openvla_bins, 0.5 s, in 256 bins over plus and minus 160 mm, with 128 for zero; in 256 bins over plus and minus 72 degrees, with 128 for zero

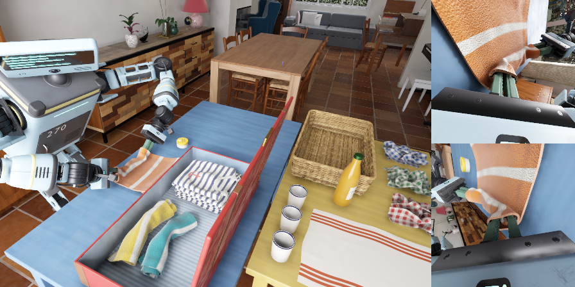R -399 124 1087, 31 12 94, 6 99 -15, 18. L -325 44 1219, -39 88 -29, -55 -47 -69, 5. Base. Camera 740, 4 -84 -54

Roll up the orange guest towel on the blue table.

120 127 110 128 128 128 23 128 128 128 128 128 128 0 128 128 128
